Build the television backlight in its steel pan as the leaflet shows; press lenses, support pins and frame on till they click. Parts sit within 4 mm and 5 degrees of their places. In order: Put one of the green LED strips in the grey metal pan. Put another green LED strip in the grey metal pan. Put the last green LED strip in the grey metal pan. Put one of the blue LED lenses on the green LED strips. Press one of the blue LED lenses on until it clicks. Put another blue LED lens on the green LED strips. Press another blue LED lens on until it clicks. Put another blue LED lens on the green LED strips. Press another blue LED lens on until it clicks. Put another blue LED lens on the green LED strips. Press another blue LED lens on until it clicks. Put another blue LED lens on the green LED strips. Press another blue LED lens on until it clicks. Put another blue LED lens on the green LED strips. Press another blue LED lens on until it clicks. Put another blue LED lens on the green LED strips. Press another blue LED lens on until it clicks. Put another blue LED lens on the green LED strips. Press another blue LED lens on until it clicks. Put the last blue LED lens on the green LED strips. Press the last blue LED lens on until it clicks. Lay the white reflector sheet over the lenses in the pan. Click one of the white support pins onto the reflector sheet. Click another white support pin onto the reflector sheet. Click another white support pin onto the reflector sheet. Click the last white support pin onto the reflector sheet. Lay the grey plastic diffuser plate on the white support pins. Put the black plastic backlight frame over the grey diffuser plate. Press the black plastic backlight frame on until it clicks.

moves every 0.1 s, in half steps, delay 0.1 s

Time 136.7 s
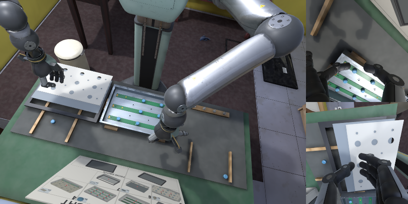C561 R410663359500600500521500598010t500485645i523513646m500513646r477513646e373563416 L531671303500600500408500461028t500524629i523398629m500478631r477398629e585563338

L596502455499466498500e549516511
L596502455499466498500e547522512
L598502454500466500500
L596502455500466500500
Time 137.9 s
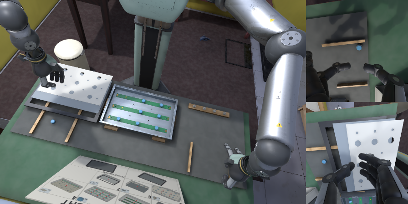C561 R410663359500600500521500598010t500485645i523513646m500513646r477513646e373563416 L594672271499600500463500407028t500524629i523398629m500478631r477398629e601574342

L524512489
L508506499
hold
L502500504500498500500
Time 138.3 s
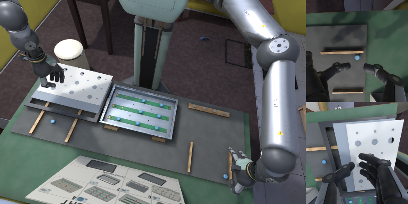C561 R410663359500600500521500598010t500485645i523513646m500513646r477513646e373563416 L598674268500600500468500405028t500524629i523398629m500478631r477398629e597578340

hold
hold
hold
hold
hold
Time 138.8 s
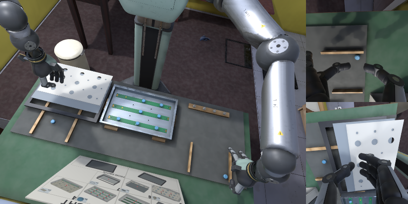C561 R410663359500600500521500598010t500485645i523513646m500513646r477513646e373563416 L598674268500600500469500405028t500524629i523398629m500478631r477398629e597578340

L498500505
hold
hold
hold
L498524505
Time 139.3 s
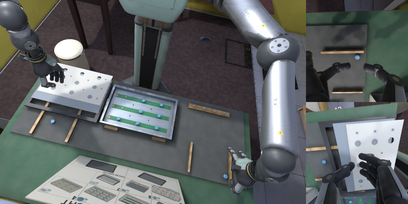C561 R410663359500600500521500598010t500485645i523513646m500513646r477513646e373563416 L598674268500600500469500405028t500524629i523398629m500478631r477398629e597578340

L496546506
L495552504
L497548503
L500538504
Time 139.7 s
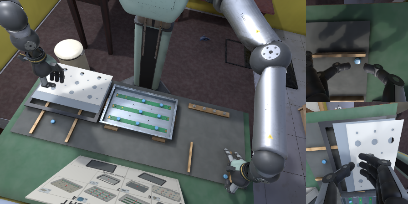C561 R410663359500600500521500598010t500485645i523513646m500513646r477513646e373563416 L597683269500600501469500405028t500524629i523398629m500478631r477398629e595583340

L502526504
L502514504
hold
hold
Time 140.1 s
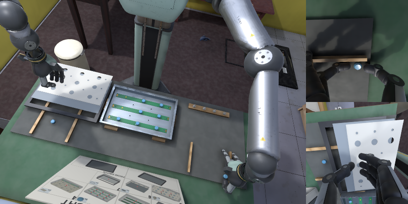C561 R410663359500600499521501598010t500485645i523513646m500513646r477513646e373563416 L597687269500600500469500405028t500524629i523398629m500478630r477398629e593587339

hold
L502498504t500498500m500503500
L502490504t500496501m500505501
L502490504t500496500m500505500
L500494504t500496500m500505500
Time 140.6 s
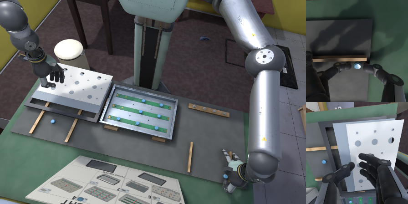C561 R410663359500600500521500598010t500485645i523513646m500513646r477513646e373563416 L597685268500600500469500405021t500521629i523398629m500482631r477398629e593586339

Lt500497500m500505500
Lt500497500m500505500
Lt500497500m500505500
Lt500496500m500505500
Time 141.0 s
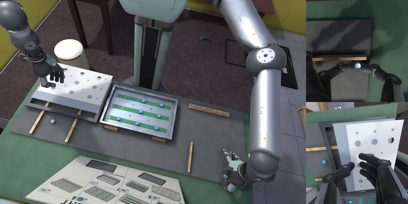C561 R410663359500600500521500598010t500485645i523513646m500513646r477513646e373563416 L597685269500600500469500405014t500518629i523398629m500487631r477398629e594586339

Lt500496500m500505500
Lt500500499m500502499
Lt500498497i500503503m500505496r500503503
Li500506505r500506505
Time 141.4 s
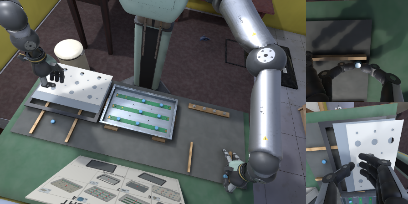C561 R410663359500600500521500598010t500485645i523513646m500513646r477513646e373563416 L597685269500600500469500405011t500517630i523398629m500488631r477398629e594586339

Lt500495498i500506505m500506497r500506505
Lt500495498i500506505r500506505
L500496504i500506505r500506505
L500478504i500507505r500507505
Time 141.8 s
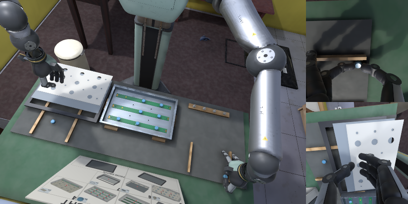C561 R410663359500600500521500598010t500485645i523513646m500513646r477513646e373563416 L597685269500600500469500405011t500517629i523404635m500488631r477404635e593586339

L498456505i500507505r500507504
L492432510
L480422520500502500500t500496498i500504503m500507497r500505503
L463444534500514500500r500506503
